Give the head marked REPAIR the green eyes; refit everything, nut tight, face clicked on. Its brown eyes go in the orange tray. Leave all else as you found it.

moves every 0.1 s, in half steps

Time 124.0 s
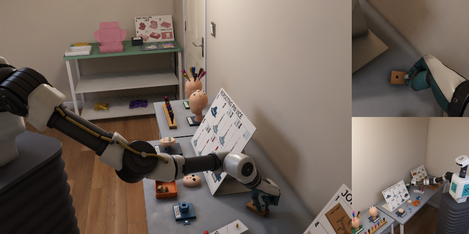C525 R564686468500600500594500533004t515533624i515561626m506544574r490541565l479539559e466617437

Rt502511496i502490496m500500497r500500497l500500498
Rt502515495i502487495l501500497
Rm500500497r500500497
R494490499t501513496m500500497r500500497l501501497
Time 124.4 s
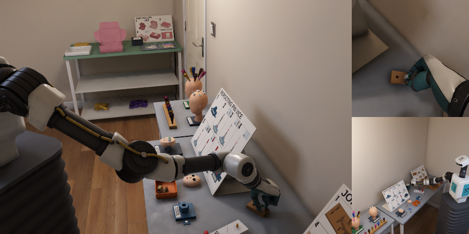C525 R564686468500600500595500533002t515535624i516560625m506544572r490541563l479539557e466617437

R494478499m500500497
R496466498m500500497r500500497l500500498
R498448499m500500497r500501497l500500498
R496434498502500501500
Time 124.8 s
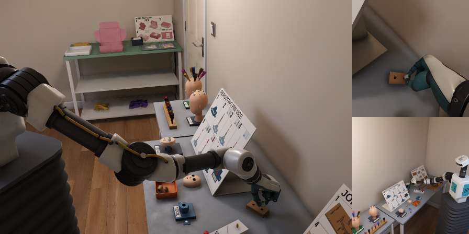C525 R564680468500600500595500533002t515535624i516560625m506544568r490541559l479539554e466616432

R496426500m500500497r500501497l500501498
R496428500
R496436500m500500497r500501498l500501498
R496452500
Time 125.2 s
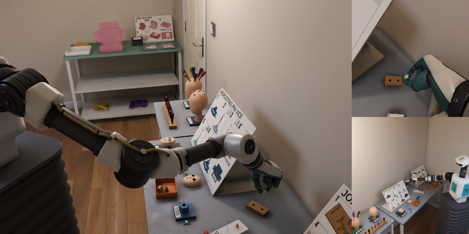C525 R564667468500600500595500533002t515535624i516560625m507544565r490542557l479540552e469609423

R496470500
hold
R498494499m500501499r499501499l500501500
hold
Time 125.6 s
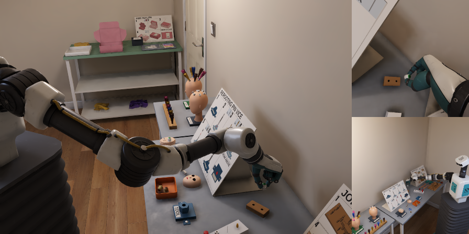C525 R564663468500600500595500533002t515535624i516560625m507544563r490542556l478541551e470606421

hold
R476496508
R453496519500502500500
R428494529498504499500
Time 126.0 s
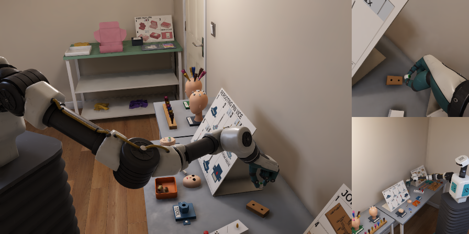C525 R560663470500600500595500532003t515535624i516560625m507545563r490543556l478542551e469605417

R411494537500506500500
R399496542500506500500
R396498545500506500500
R399496555500506500500
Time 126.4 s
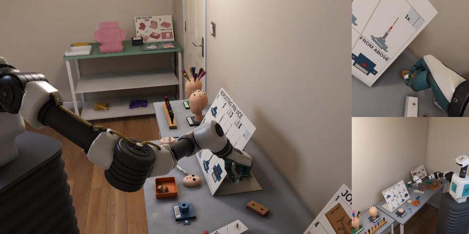C525 R541663478501600500596499528003t515535624i516560625m507545563r490543556l478542551e468600407

R407494563501506503500
R418492576501506503500
R426490586500506500500
R434488594500506500500
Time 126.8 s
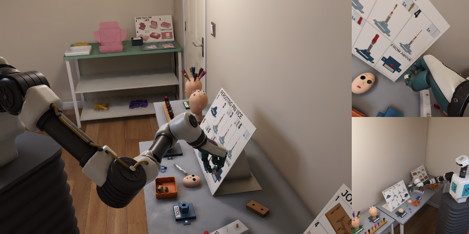C525 R524662493500600500597500524003t515535624i516560625m507545563r490543556l478542551e459620416

R439488597500506500500
R444492600
R446496601499504502500
R446498601499506502500
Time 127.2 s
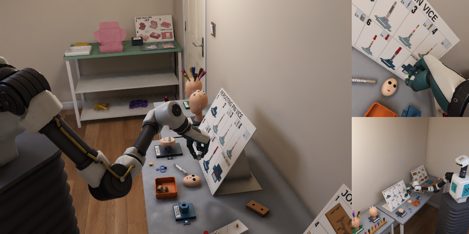C525 R513661511500600501598500521003t515535624i516560625m507545563r490543556l478542551e444638445

R449498600500508500500
R451500601499508497500
R451502601501508498500
R450502602500508500500
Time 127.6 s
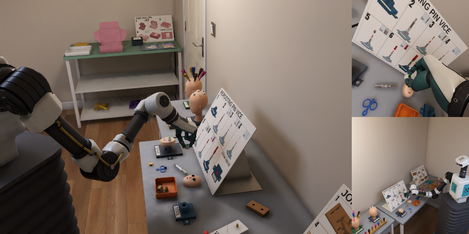C525 R502661535500600500599500515003t515535624i516560625m507545563r490543556l478542551e431639471

R453502601500508500500
R453502601500508500500
R453502600501508498500
R453500600501508498500
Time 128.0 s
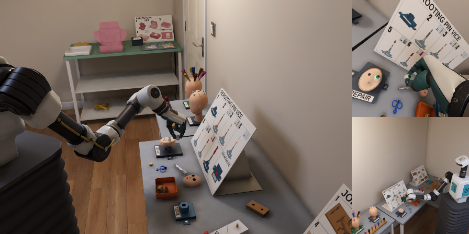C525 R492662556500600500600500509003t515535624i516560625m507545563r490543556l478542551e422632490

R454502598500506500500
R456504594502506501500
R461510579502506501500
R474520548
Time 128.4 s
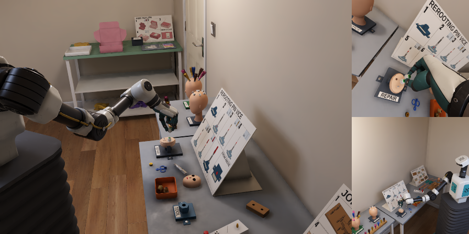C525 R484664575500600500600500504003t515535624i516560625m507545563r490543556l478542551e419620505

R487528518
R497522501
hold
hold
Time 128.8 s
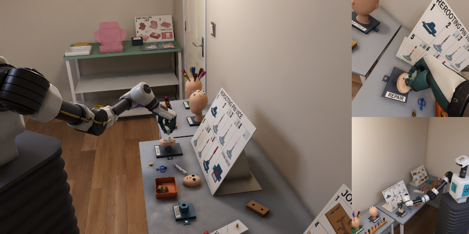C525 R483669578500600500600500504003t515535624i516560625m507545563r490543556l478542551e419618506

hold
R496496498
R496502498499500497500
R497514496
R495522496499500497500
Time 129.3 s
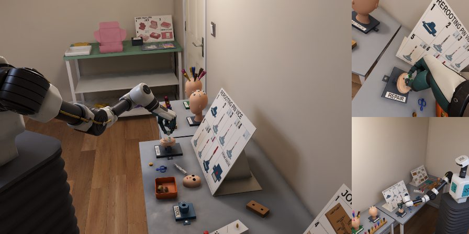C525 R483670578501600500600499504003t515535624i516560625m507545563r490543556l478542551e418618506

R497518496
R496512498
R498510499
R498506499
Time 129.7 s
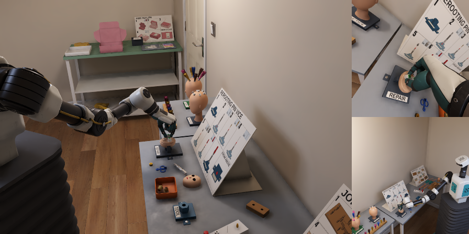C525 R483674577501600500600499504003t515535624i516560625m507545563r490543556l478542551e419619506

R498502499
hold
hold
R496496498t500510497i502491497
Rt500503499i501497499
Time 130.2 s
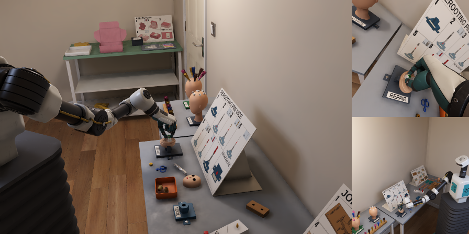C525 R483674578501600500600499504003t515535624i516560625m507545563r490543556l478542551e419618506

Rt500499500i500501500
R498492499t500497500i499503500
R498474499t500495500i499504500
R498454499
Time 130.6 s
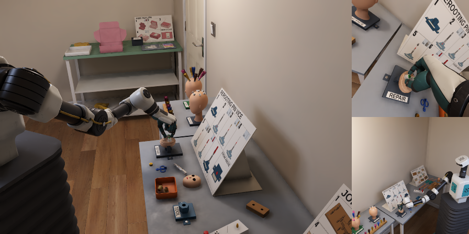C525 R483673577501600499600499504007t515532624i515563625m507545563r490543556l478542551e419619506

R496446500t500496500m500499503r500498502l500499502
R496454498i500502500m500500504r500499504l501498503
R498472499t500498500m500499508r501497505l501498505
R498488499r500499506l501499503
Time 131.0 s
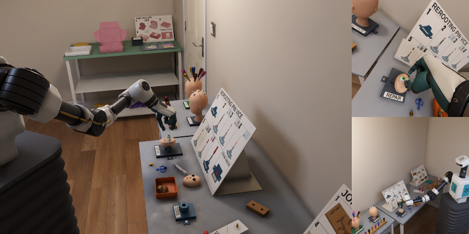C525 R483665577501600500600499504012t515528624i515566625m507544567r490541559l478540554e418619506

Rm500501504
Rm500500502r500500504l500500502
Rm500500502
Rr500500502
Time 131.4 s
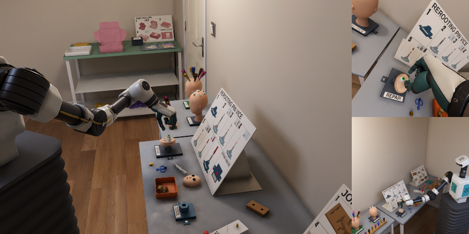C525 R483664577501600500600499504013t514528624i515567625m507544572r490540565l478539557e418619506

Rm499500502r500500502l500500502
R498496499r500500501
Rm500500502
Rl501500501
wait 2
Rt500498501i499502501
Rt500490502i499512502
Rt500477502i499525501
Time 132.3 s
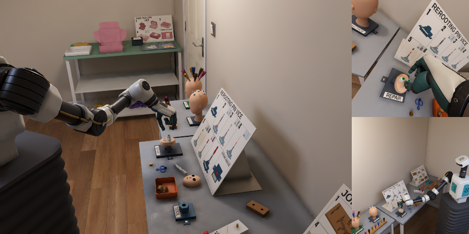C525 R483664578501600500600499504017t514525625i515570626m507544574r490540566l479539559e418619506

Rt500467499i500532498
Rt501470497i501527496
hold
hold
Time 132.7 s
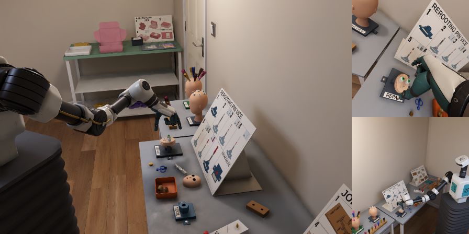C525 R483664578501600500600499504068t515491623i515604624m507544574r490540566l479539559e418619506

Ri500502500
hold
Rt500499500
Rt500506502i500493502
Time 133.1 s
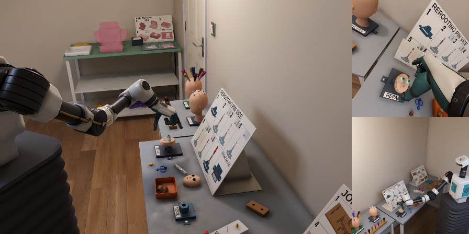C525 R483664578501600500600499504072t515488623i515606624m507544574r490540566l479539559e418619506

R497496492500494500500t500516501i500488502
R496496485500486500500t500516499
R497498479501476498500t500512496i500488495
R497498474501468498500t500509491i500489491
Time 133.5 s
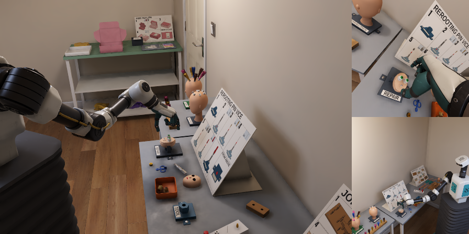C525 R483664575502600500599499513048t515505623i515592625m507544574r490540566l479539559e417623502

R497500470500464500500t501511484i501487483
R496498467502462501500t501511486i501489486
R496498467503462499500t500511491i501490492
R496498467501464498500t500510497i501490498
